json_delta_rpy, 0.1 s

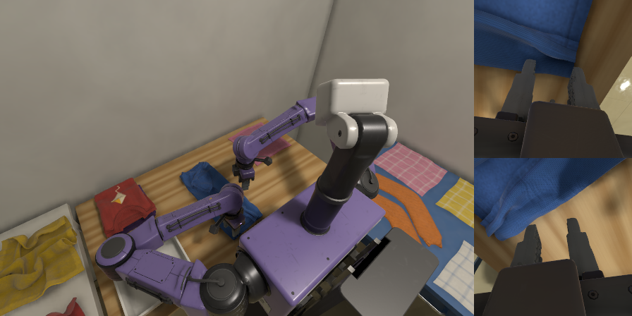R 386 -61 110, 1 1 -100, 93 -36 0, 31. L 283 76 47, -1 0 -100, -100 -8 1, 38. Base. Camera -39 302 865, 54 -42 -73, -60 -80 1

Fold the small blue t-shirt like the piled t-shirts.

{"right": {"position": {"x": -10.5, "y": -0.3, "z": -3.3}, "rotation": {"roll": -0.3, "pitch": 0.3, "yaw": 3.2}, "grip": 0.37}}
